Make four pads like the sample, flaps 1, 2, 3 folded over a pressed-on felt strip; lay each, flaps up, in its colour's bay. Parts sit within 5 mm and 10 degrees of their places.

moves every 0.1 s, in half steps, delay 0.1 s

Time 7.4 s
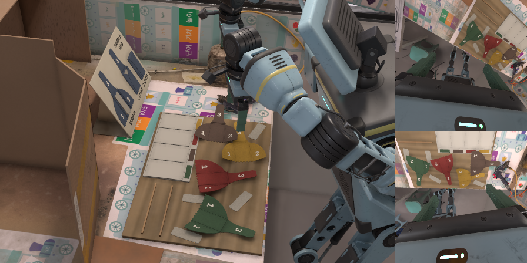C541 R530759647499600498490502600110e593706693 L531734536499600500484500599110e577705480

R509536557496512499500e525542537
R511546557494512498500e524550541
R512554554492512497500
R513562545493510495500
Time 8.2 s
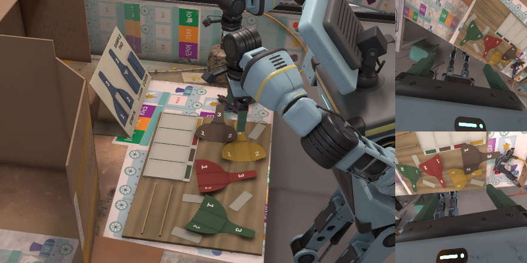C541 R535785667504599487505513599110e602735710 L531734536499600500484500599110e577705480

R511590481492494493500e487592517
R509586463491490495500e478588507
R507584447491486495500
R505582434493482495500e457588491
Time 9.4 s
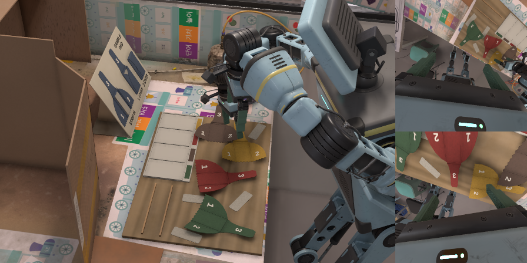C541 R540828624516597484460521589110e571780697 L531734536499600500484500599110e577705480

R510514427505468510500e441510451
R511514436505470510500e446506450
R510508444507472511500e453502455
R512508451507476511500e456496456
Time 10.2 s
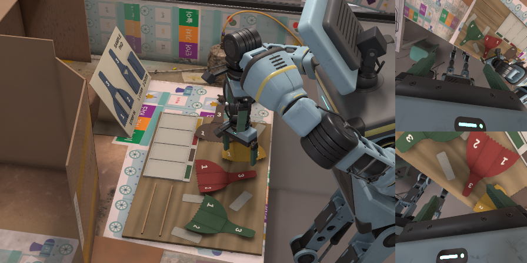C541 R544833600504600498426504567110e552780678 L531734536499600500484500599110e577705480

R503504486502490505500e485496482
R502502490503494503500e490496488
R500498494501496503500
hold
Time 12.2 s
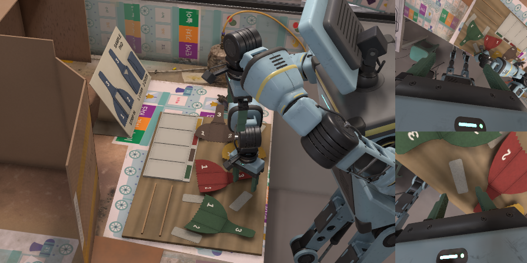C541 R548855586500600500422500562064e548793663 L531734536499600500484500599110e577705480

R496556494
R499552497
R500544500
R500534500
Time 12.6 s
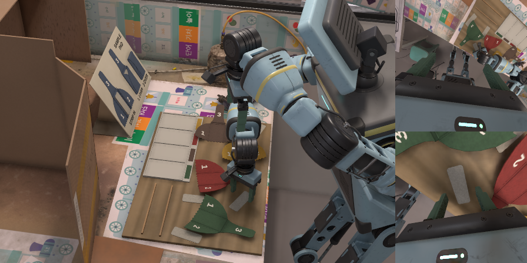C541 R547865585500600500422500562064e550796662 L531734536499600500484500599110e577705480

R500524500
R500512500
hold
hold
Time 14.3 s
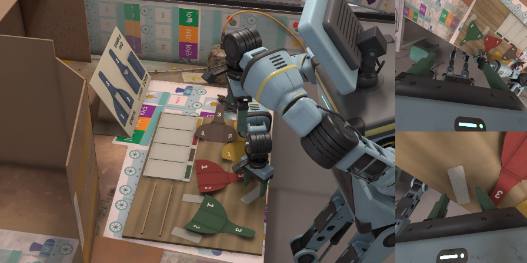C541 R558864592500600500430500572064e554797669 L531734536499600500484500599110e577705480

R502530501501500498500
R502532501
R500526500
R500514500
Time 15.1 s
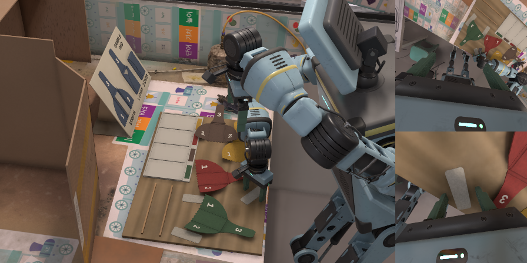C541 R558869592499600501430499572064e556800668 L531734536500600500484500599110e577705480

R500502500499500497467
hold
hold
hold
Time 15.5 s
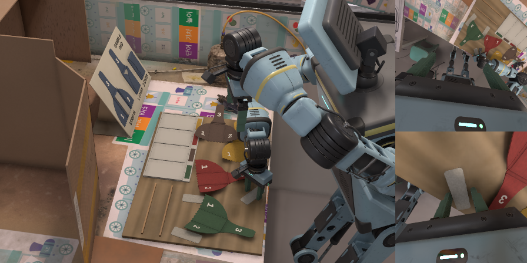C541 R557869592500600501431499572037e555800668 L531734536500600500484500599110e577705480

hold
hold
R503498499
R503478499
R497456497500494500500
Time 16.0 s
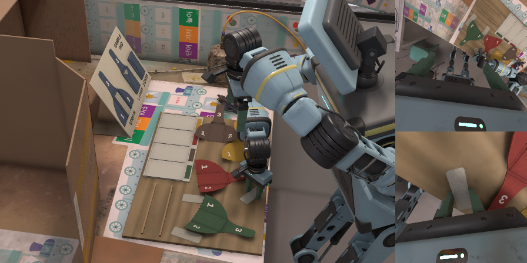C541 R558869592501600500430500572035e555799669 L531734536500600500484500599110e577705480

R487450489499472502500
R475458480498448499500e468462482
R462470471498436499500
R451480465500432500500
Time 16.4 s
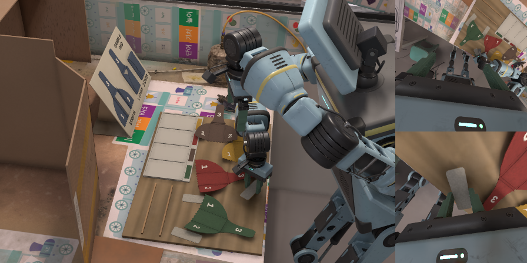C541 R554859589500600500414500551035e549792665 L531734536499600500484500599110e577705480

R447488459500430500500
R443490458497432501500
R441494457497432501500
R441496457499430502500
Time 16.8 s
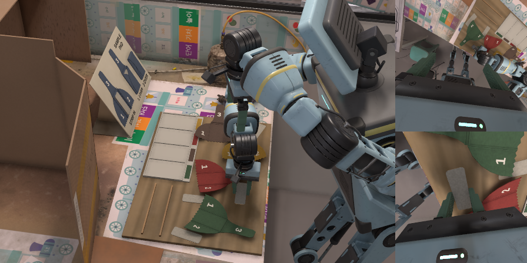C541 R544856581501600500400501508035e544789658 L531734536500600500484500599110e577705480

R442500455499430502500e476476449
R442504455497432501500e478478449
R441506457497432501500
R446508461499430502500
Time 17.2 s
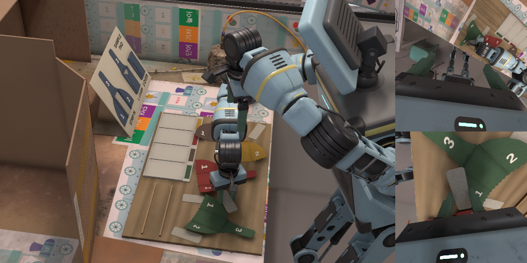C541 R532856571501600500410501457035e539784647 L531734536499600500484500599110e577705480

R450510462499430502500
R457518467497434501500
R472524479497448501500
R486526491499466502500
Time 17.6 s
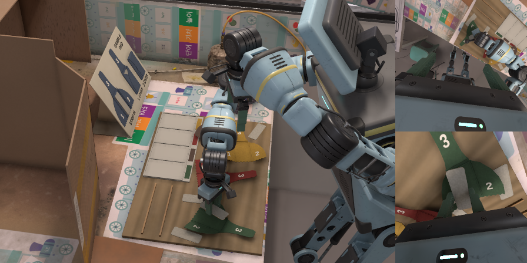C541 R520859562501600500447501415035e538784635 L531734536499600500484500599110e577705480

R494518498499482502500
hold
hold
R502500501
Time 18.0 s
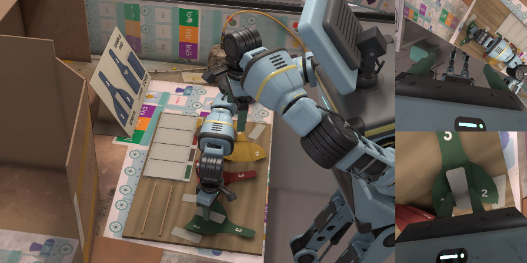C541 R519863562500600500457500410035e538785634 L531734536499600500484500599110e577705480

R502502501
R500514500
R498526499
R498528499
R498522499
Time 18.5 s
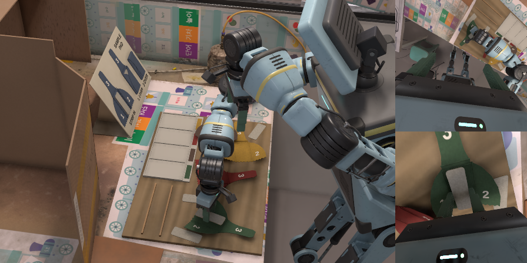C541 R519866562500600500457500410035e539787633 L531734536499600500484500599110e577705480

hold
R500504500
R500500500500498500500
hold
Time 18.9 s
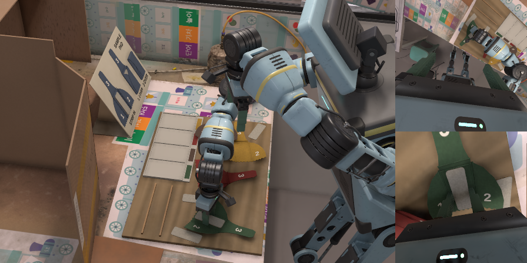C541 R519868562500600500457500410035e539788633 L531734536499600500484500599110e577705480

hold
R500500500500500500510
R500500500500500500504
R500498500
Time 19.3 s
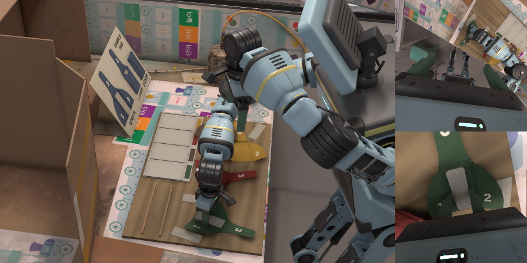C541 R519868562500600500458500409045e539788633 L531734536499600500484500599110e577705480

R500490500e496488501
R500482500
R500486500
hold
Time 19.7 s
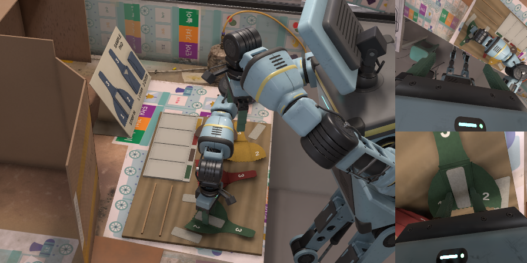C541 R519866561500600500458500409039e538786633 L531734536499600500484500599110e577705480

hold
R500500500500500500479
hold
hold
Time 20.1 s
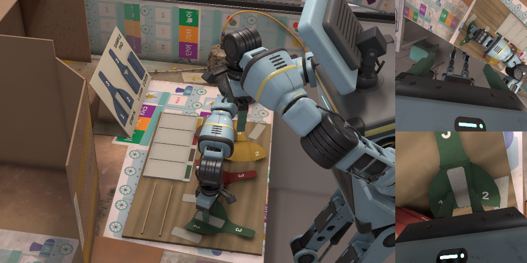C541 R519866561500600500458500409026e538786633 L531734536500600500484500599110e577705480

hold
hold
R500506500
R501514498
R501524498
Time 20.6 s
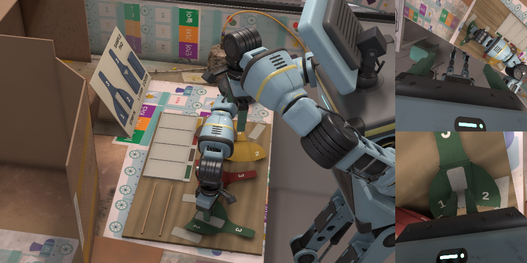C541 R519867561500600500458500409018e539786633 L531734536499600500484500599110e577705480

R500528500
R500522500
R500520500
R500506500
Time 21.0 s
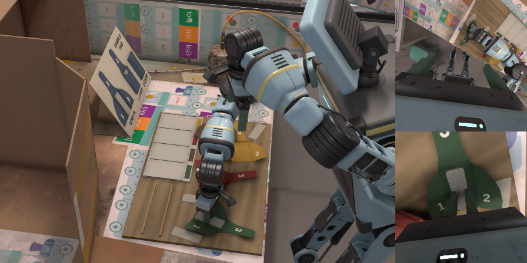C541 R519868561500600500458500409018e539787632 L532734536499600500484500599110e577705480

R501488503
R497472508500500500500
R493462514503502499515
R494472523
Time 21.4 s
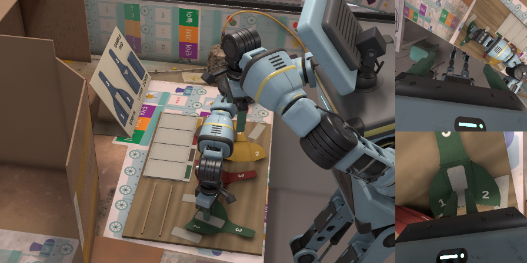C541 R518864562500600501457501409018e538786633 L531734536499600500484500599110e577705480

R489482530503500499540
R488488534505500498500
R488492532505500498540
R492496529503500497540
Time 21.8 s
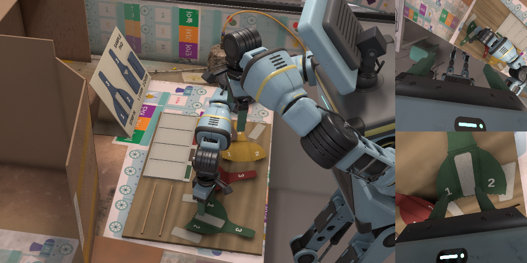C541 R516860570502600504457505410075e538782639 L531734536499600500484500599110e577705480

R493498525503500499534
R495498515
hold
hold
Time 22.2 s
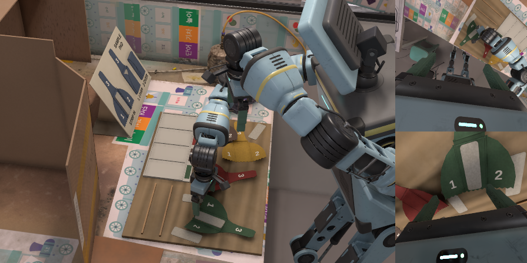C541 R515860573502600505457506410109e538782641 L531734536499600500484500599110e577705480

hold
R499526502e501506492
R499550504
R501550503
R500538500
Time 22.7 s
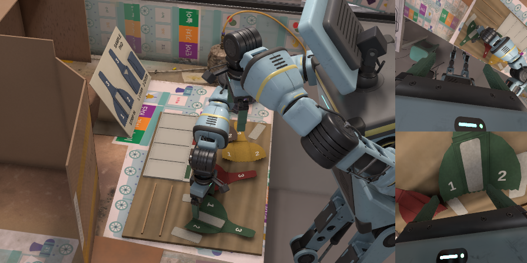C541 R515867574503600505457506410109e539785639 L531734536499600500484500599110e577705480

R499520497
R501516498503500499491
R501516498
hold
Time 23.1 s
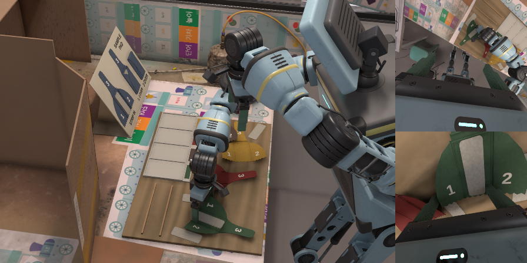C541 R514868572501600503457504410101e539786639 L532734536499600500484500599110e577705480

R503514503
R503514503506500496500
R501510503514500492500
R500506500523500489500
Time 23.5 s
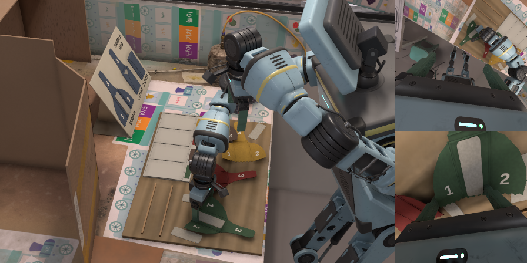C541 R514868572503600506457507410100e539786637 L532734536499600500484500599110e577705480

R498504499526500486500
R498504499526500486496
R497502497528500487500
R497500497528500487494
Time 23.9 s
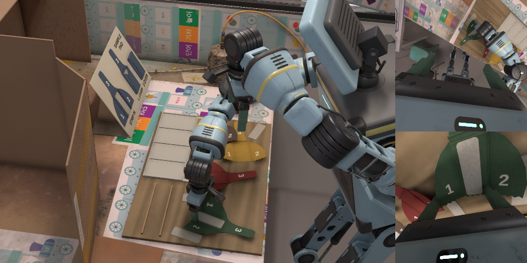C541 R514866571511597523459525412094e538785625 L532734536499600500484500599110e577705480

R497498497526500488500
R496494499523500489495
R501496504507500498500
R506500513489500507492
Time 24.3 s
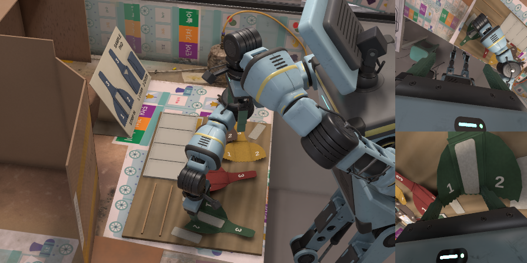C541 R513864570516593534461537416085e539785616 L531734535499600500484500599110e577705480

R506514513479500511500
R502526505479502510493
R498524493496502501500
R493518485513500494483
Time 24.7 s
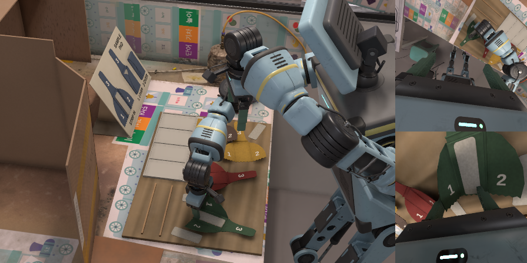C541 R513866571510597522458524413070e539785625 L532734536499600500484500599110e577705480

R492518482521500489500
R492516486524500487478
R495516490526500488500
R498510495523500489489
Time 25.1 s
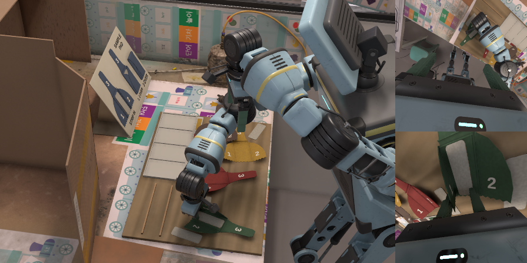C541 R511866567518591537461541418032e543787606 L532734536500600500484500599110e577705480

R499506496505500498500
R499502496487500506500
R499500497477500511500e468482576
R496500492471500515500
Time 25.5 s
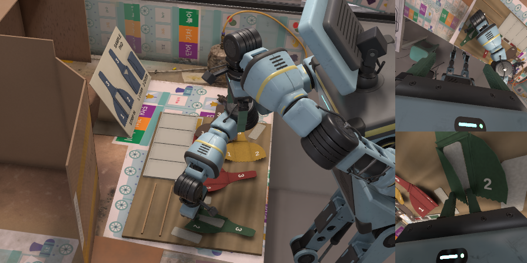C541 R511866566515594532460535415026e541786610 L531734536499600500484500599110e577705480

R496496488469500514510
R498474489480500508500
R499458491490500503500
R492464480487500506500
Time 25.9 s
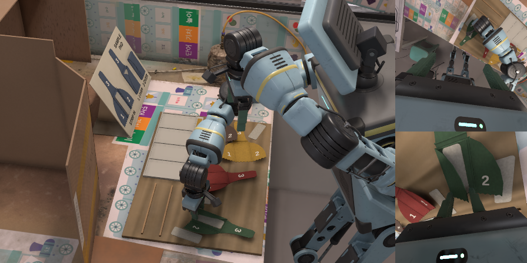C541 R510862564508598517458519411036e538783620 L531734536499600500484500599110e577705480

R487482472479500510540
R486494469475500510540
R487498472478500509540
R491500484487500506540
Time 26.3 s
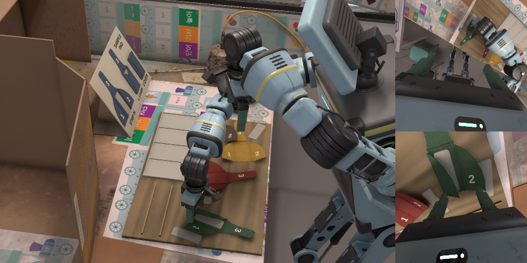C541 R507858558500600500457501410079e537782626 L531734536499600500484500599110e577705480

R496500494495500502527
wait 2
R502502501
hold
R501510498
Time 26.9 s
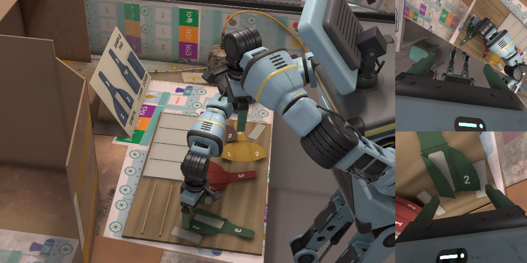C541 R507858557499600498457498410106e537782627 L531734536499600500484500599110e577705480

R498524495
R498532493502498501500
R499532497
R501526498500500500500
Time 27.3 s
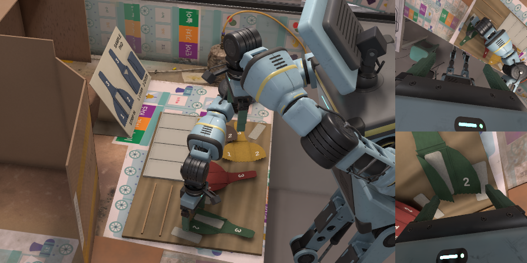C541 R506862556499600499458499409106e538784625 L531734536499600500484500599110e577705480

R499522496
R498520495
R497518497e504502489
R499514502
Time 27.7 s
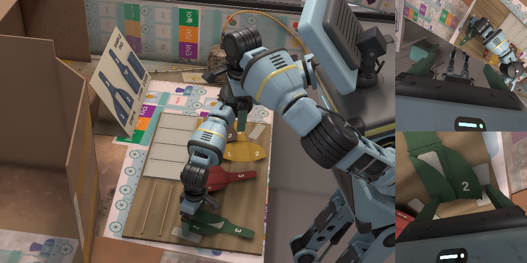C541 R506867555500600499458499409106e539787621 L531734536499600500484500599110e577705480

R502514507499500502484
R504514508
hold
R501514503496500501500
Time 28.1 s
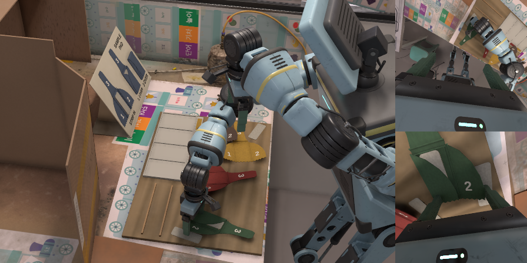C541 R507868556500600501458500409090e539786622 L531734536500600500484500599110e577705480

hold
R501510503488500504500
R502504505474500512497
R505500508467500515500
